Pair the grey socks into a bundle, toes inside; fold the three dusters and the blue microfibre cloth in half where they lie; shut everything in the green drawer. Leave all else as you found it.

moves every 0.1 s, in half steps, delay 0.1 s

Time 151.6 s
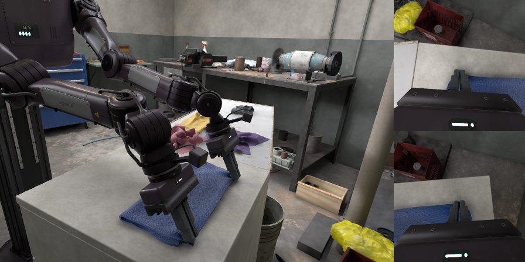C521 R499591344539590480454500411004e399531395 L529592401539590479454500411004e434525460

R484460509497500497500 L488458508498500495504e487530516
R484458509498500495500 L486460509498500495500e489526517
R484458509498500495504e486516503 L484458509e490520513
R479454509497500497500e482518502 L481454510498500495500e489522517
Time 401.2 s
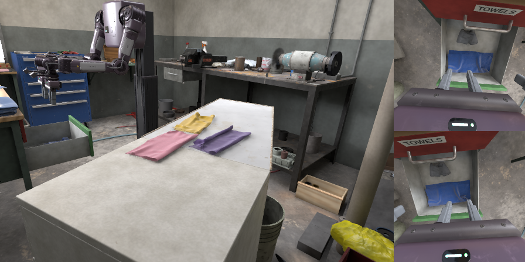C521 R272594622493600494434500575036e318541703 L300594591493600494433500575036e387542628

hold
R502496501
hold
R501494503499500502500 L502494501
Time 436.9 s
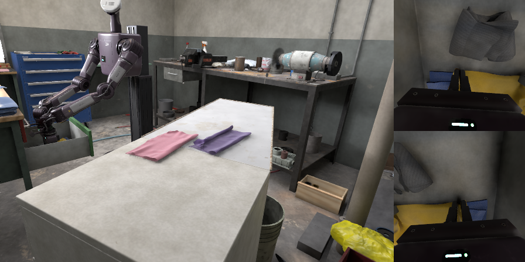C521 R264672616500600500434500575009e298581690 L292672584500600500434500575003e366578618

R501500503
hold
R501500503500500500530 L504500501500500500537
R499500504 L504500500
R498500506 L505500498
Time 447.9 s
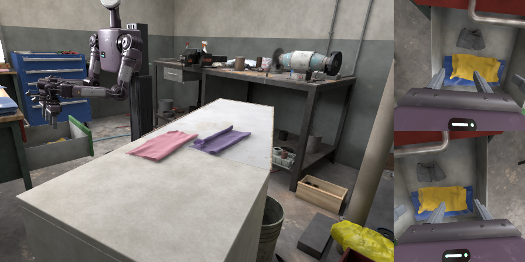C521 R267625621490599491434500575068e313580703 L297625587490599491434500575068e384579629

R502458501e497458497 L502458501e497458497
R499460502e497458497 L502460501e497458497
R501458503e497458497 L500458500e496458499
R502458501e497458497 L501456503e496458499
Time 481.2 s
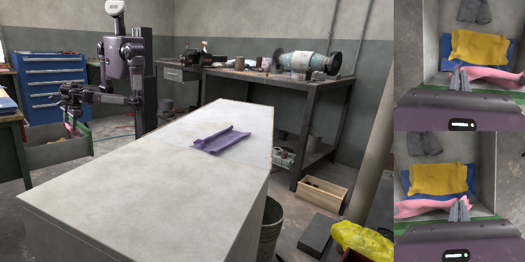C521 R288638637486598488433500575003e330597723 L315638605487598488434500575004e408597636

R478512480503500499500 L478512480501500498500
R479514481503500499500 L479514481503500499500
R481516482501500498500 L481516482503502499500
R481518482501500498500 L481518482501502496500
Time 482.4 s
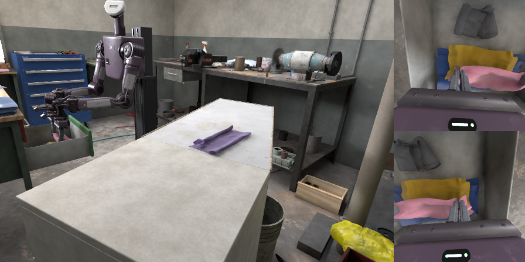C521 R274652624493600494434500575003e316593707 L302652593493600494434500575004e390594628

R486524486503500497500e470482473 L485524488501500496500
R487524489 L487522489503500499500
R488522491501500498500 L489522489503500499500
R489520489501500496500 L488520491503500499500
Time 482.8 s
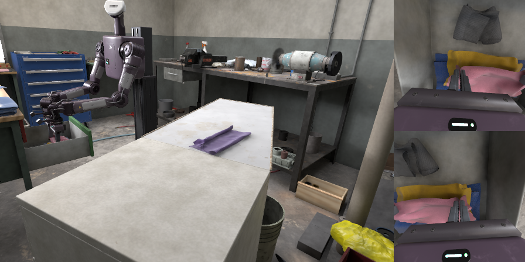C521 R270658621495600496434500575003e311590702 L298658590495600496434500575004e384592625

R489520489 L490520492501500498500
R490520492503500499500 L491520490501500498500
R493518495503500499500 L492518493503500497500
R497508497 L495510496
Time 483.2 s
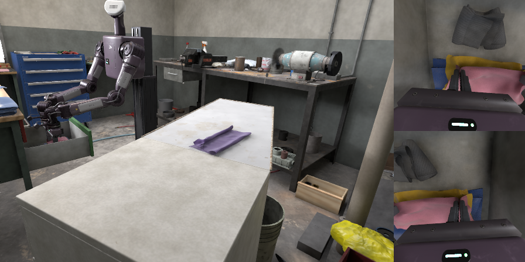C521 R268663619497600498433500575003e307587698 L296663588497600497433500575004e379589622

hold
hold
hold
L502498501
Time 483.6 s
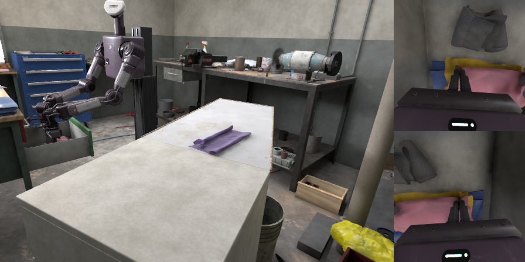C521 R267664618498600498433500575003e307586697 L295664587498600498433500575004e377588622

hold
L502496501
L504496501
hold
hold
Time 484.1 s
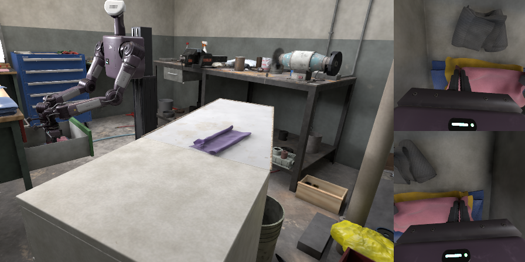C521 R267664618498600498433500575003e307586697 L295664587498600498433500575004e378588622

R502498501
hold
R500500500 L500500500
R500508500499500497500 L499508497502502501500
R499514497498500495500 L499514497504502501500
R499516497496500494500 L497516497505500504500
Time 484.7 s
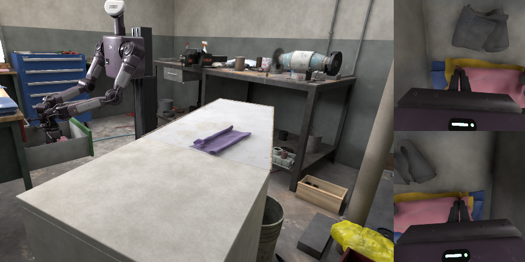C521 R267666618499600498433501575003e306586696 L295666586498600499434499575004e377588621

R498516499496500494500 L496516499505500504500
R498516499 L498516499506500502500
R497514497497500497500 L499516497506500502500
R497516497498502495500 L499516497
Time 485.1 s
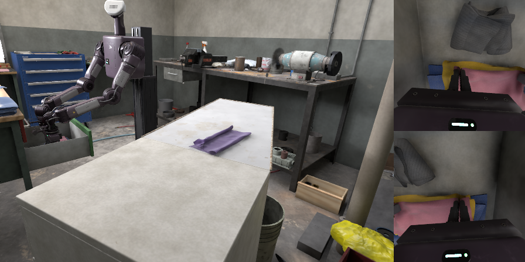C521 R266670617503600495433505574003e305584694 L294670586496600504434494575004e375587620

R498514499498502495500 L500514500504500501500
L500506500
hold
hold
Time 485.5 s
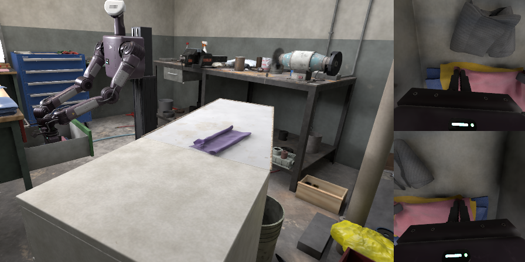C521 R266672617505600494434508575003e303582691 L294672585495600506434492575004e372585619

hold
R500500504500500500540 L503500499500500500540
R498500506500500500540 L504500500500500500540
R498500506500500500540 L505498498500500500540
R498500506500500500540 L505498498500500500540
R500498506500500500540 L503498497500500500540
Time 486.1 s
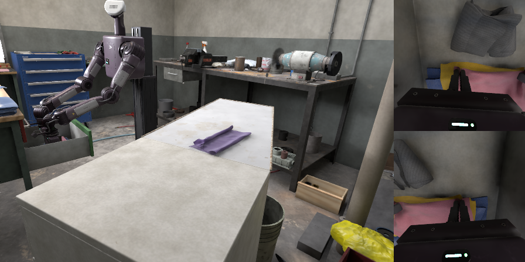C521 R265672617506600494434508575009e303582691 L294672585495600506434492574004e372585619

R500498506 L504498500500500500534
R498500506 L504496500
R498498506 L505498498
R498498506
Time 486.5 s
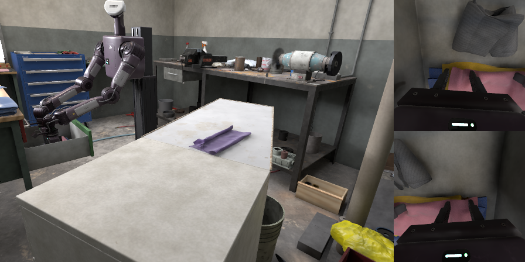C521 R265672618506600494434508575043e303582692 L295672585495600506434492575050e373585619

R498498506 L503496499
L503496499
hold
hold
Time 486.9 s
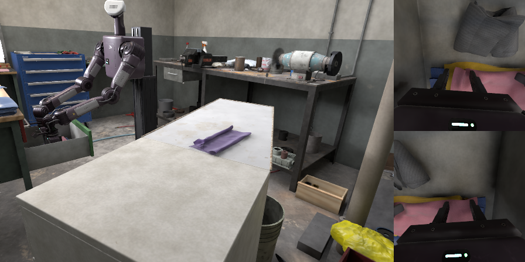C521 R264672619506600494434508575049e303582693 L295672584495600506434492575050e373585619

hold
R502488501502500501500 L501486503
R502476501501500503500 L501474503498500499500
R503470503501500503500 L502470501496500499500
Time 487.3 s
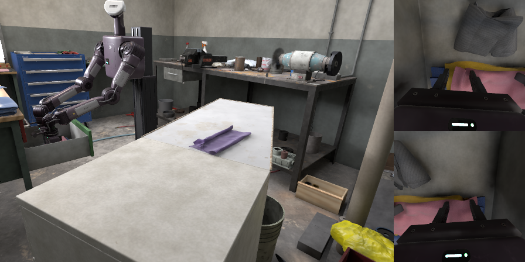C521 R264670618505600495434507575049e303583693 L295670584495600506434492574050e374586619

R501468503 L502470501
R500466500502500501500 L501468503
R502466501503500503500 L499464502498500499500
R504462501500500504500 L502462501496500500500
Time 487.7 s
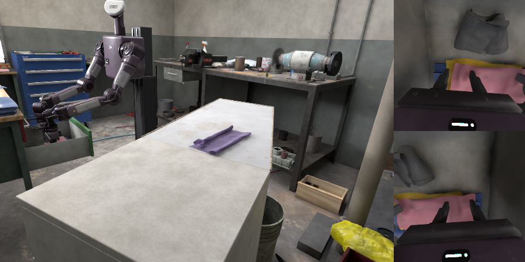C521 R264664619504600496434506575049e305584695 L295663584496600504434494575050e376587621

R505460504498500506500 L505462504493500502500
R506460507497500507500 L509460506493500502500
R505458509497500507500 L508458507494500504500
R509454510497500507500 L510454508494500504500
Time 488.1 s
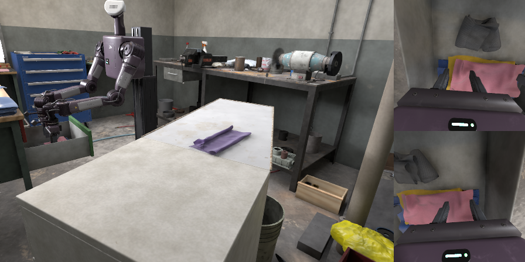C521 R265655620499600495434503575049e308587698 L296655585494600499434497575050e379590623

R511452511497500507500 L512454509492500503500
R513452511498500506500 L513452510492500503500
R515450512498500506500 L517450511495500502500
R516448515497500507500 L516446513495500502500
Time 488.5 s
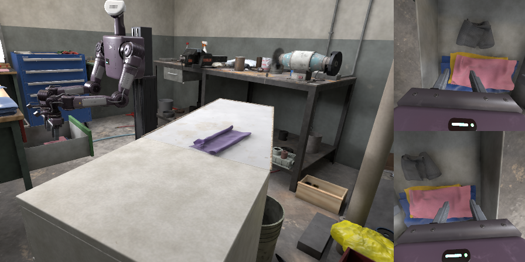C521 R267644622494600492434502575049e313591702 L298644586491599494434499575050e385592626

R513450516497500507500 L516450513494500504500
R509468510 L512470509495500502500
L503490503
hold
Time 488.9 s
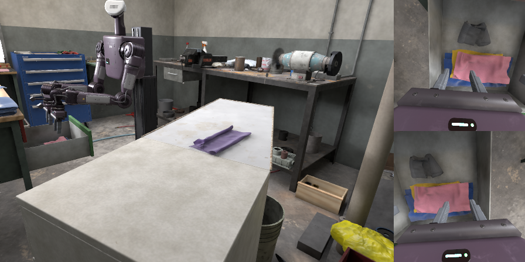C521 R270636624490599491434500575049e319593704 L301636589489599490434500575050e389594629

hold
L502498501
hold
R501494503 L502496501
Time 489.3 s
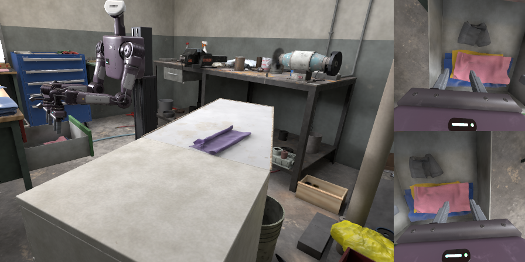C521 R270636624490599491434500575049e319593704 L301636588489599490434500575050e389594629

R501486503e495484496 L501486503e493484497
R500472500e493470497 L501472503e493470497
R500460500e494460498 L500460500e496460499
R501452503e500458496 L502450501e496458500
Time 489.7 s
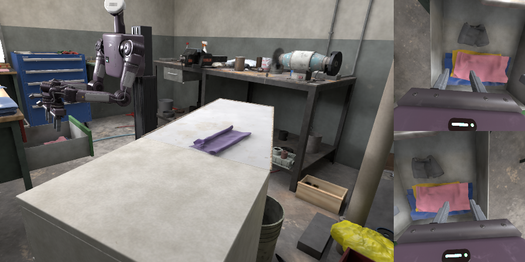C521 R269632624490599491434500575049e319590704 L301632588489599490434500575050e388591629

R502448501e500456494 L502448501e494458500
R502454501e498458495 L502454501e496458499
R502458501e496458499 L502460501e496458499
R501458503e496458499 L501458503e496458499
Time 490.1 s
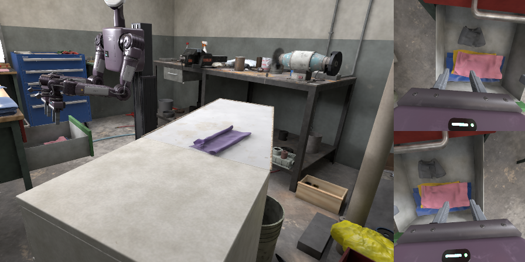C521 R270620624490599491434500575049e319578703 L301620588490599491434500575050e388580630

R501458503e496458499 L499456502e496458499
R502458501e496458499 L499458502e497458497
R502458501e496458499 L502460501e497458497
R501458503e496458499 L502458501e496458499
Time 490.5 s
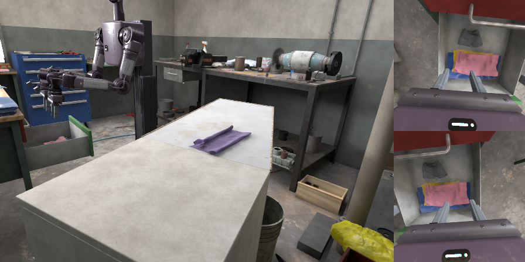C521 R270612624490599491434500575049e319571703 L301612589489599491434500575050e388573630

R501460503e494458498 L502458501e497458497
R502462501e494458500 L502462501e499458497
R500468500e490458503 L502470501e500458496
R501482503e491470501 L502482501e500470496
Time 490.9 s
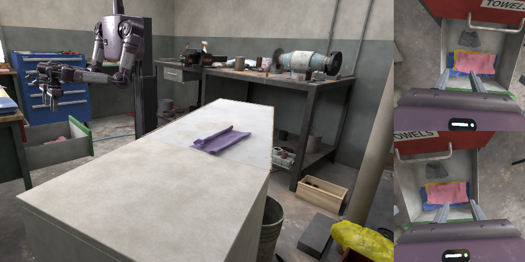C521 R270604624490599491434500575049e319562703 L301604588489599491434500575050e388564629

Re494488500 Le499488497
R500498500
hold
R502496501
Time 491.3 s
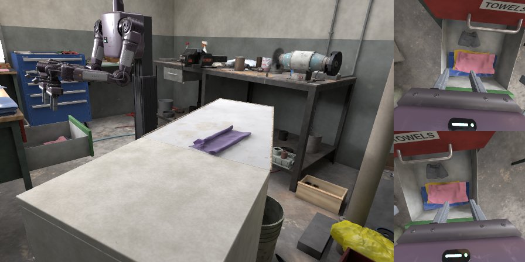C521 R269603624490599491434500575049e318559704 L301603588490599491434500575050e388560629

L501496503
R500488500497502503492 L496486499499500502492
R491466496493502506500 L488466493495502507500
R485448494492504510500 L482448486490504509500
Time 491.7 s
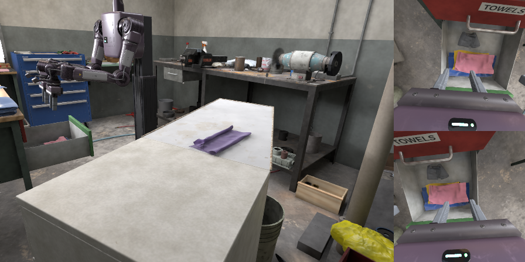C521 R269601624488599489434500575049e319559704 L300601588488599490434500575050e388560629

R486442492489504511500 L480442486490504509493
R486444492489504511500 L478442485490504509500
R484444492490504509500 L478444485490504509500
R484442492490504509500 L478444485490504509500
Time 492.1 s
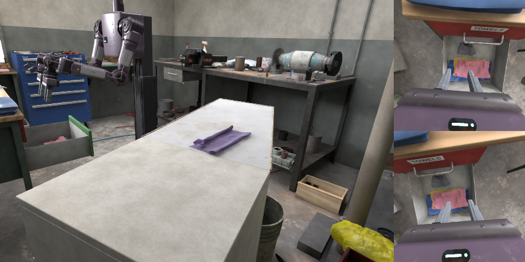C521 R265589622480596483436501577041e319559704 L295588584481597483436501577040e386559627

R484442492489504511500 L480444486490504509500
R486444492489504511500 L480442486490504509500
R486444492490504509500 L480444486490504509500
R484444492490504509500 L480444486490504509500
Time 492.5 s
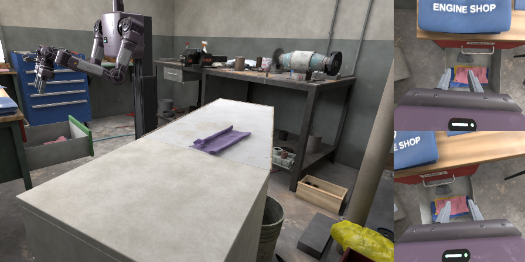C521 R262576620472593476439502579041e317558703 L290576581474594477439502579040e383557624

R484444492489504511500 L481444484489504511500
R490454494492502510500 L484454487493502508500
R494476498 L493476495
L499494502499500502500
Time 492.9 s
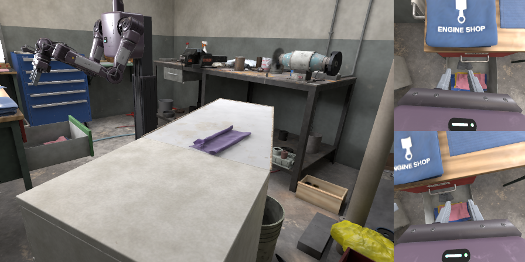C521 R259566618466589471440503580041e315557702 L286566578468590472440503580040e380555621

hold
L502498501
B500500501
B502501505
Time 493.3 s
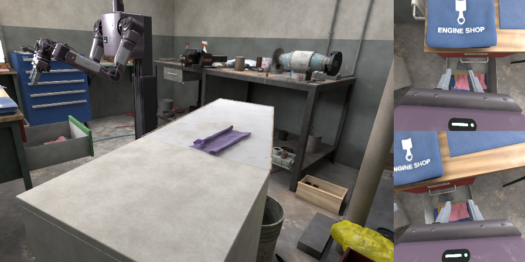C521 R258566618466589471440503580041e314557702 L286566578467590472440503580040e380555621

B504501510
R503498499 B507502516
B509503522
B511504528
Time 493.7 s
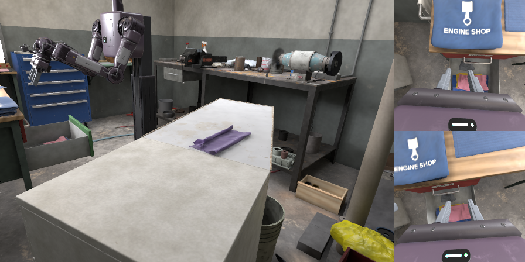C521 R260566612467589469437503578041e313557699 L289566573468590470437503578040e381555619

B513505533
B516506538
B517506543
B519507548
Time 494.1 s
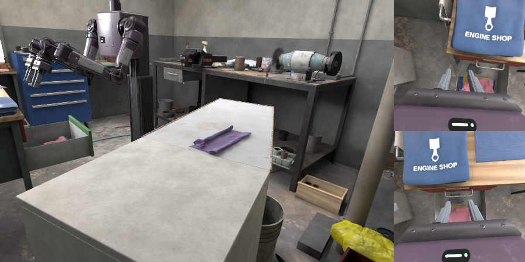C521 R267566593470589466429503571041e310557686 L300566557472590467429503570040e386555614

B521508552
B523508557
B524509561
B526510565
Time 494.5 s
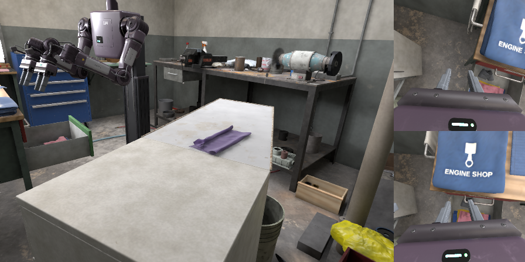C521 R281566566476589462418503558041e308557666 L319566536477590463418503558040e394555607

B527511568
B528511572
B529511575
B531512577
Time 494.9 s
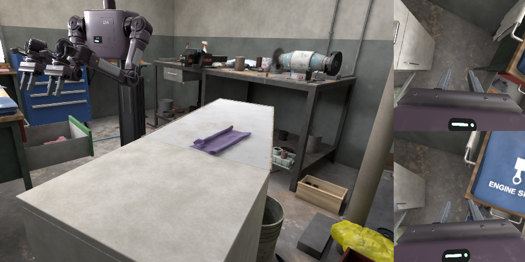C521 R309566531486589457407503536041e312557632 L354566512487590459407503536040e410555598

B531513579
B532513581
B532513583
B533513583
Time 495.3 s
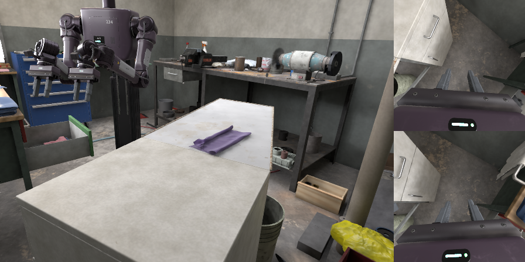C521 R340566507496589455401503515041e320557610 L388566497496590457401503515040e423555594

B533513584
B533513584
B533514584
B533514583
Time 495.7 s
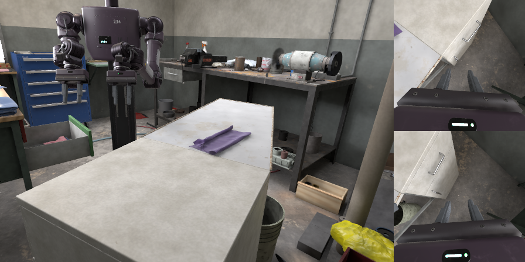C521 R384566487508589456401503489041e337557581 L432566491508590457401503489040e441555593

B532513582
B532512581
B531512579
B530512577
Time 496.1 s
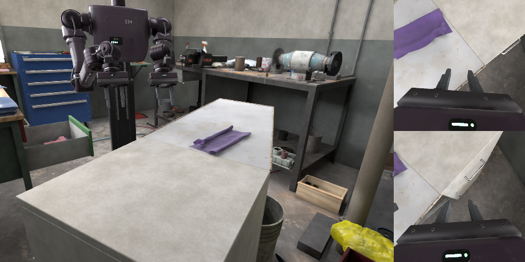C521 R430566480519589459407503465041e361557559 L476566495518590461407503464040e458555597

B529512575
B529511572
B527511568
B526510565
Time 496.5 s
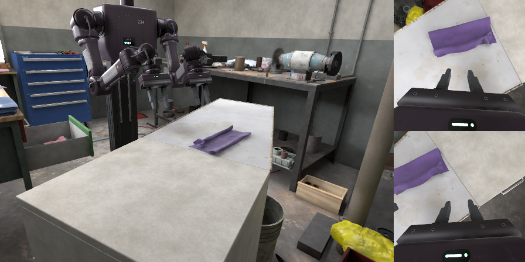C521 R471566483527589464417503444041e387557545 L513566509527590466417503444040e473555604

B524509561
B523508558
B521508553
B519507548
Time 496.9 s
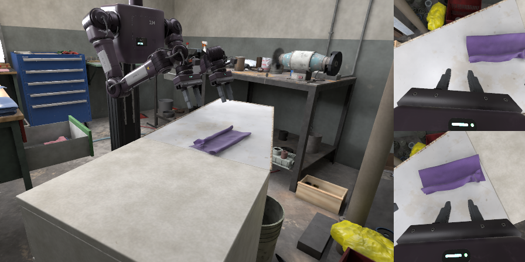C521 R504566493534589470429503430041e410557538 L540566526532590471429503430040e483555612

B517506543
B515505538
B513505533
B511504528
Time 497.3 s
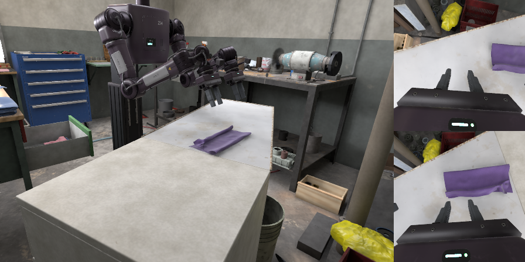C521 R525566503537589474438503421041e427557535 L556566540536590476438503421040e490555619

B509503522
B507502517
B505502511
B502501505
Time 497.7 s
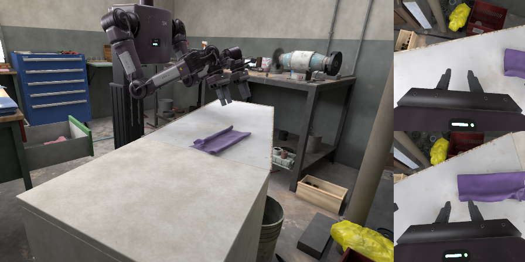C521 R535566509539589477443503418041e437557535 L564566548537590478444503417040e493555623

B501496501
B501486499
B501474498
B502463497
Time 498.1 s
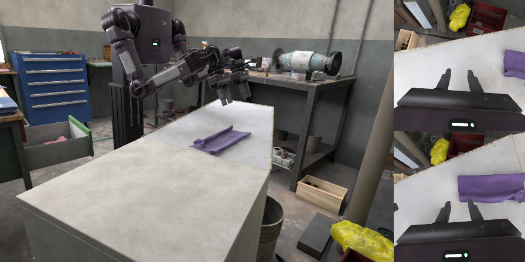C521 R534566507539589477444503417041e437557533 L563566546537590478444503417040e492555621

B503454496
B504447496
B504441496
B504439496
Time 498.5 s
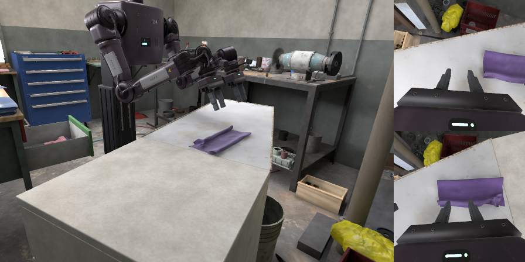C521 R523566486539589477443503418041e427557515 L553566525537590478443503418040e484555603

B504440496
B503442496
B503446496
B503454497
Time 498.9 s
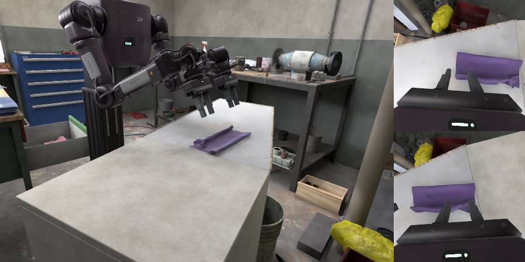C521 R510566460538589476442503419041e414557491 L540566499537590477442503419040e472555578

B503464497
B502474498
R502498507 B501485499
hold
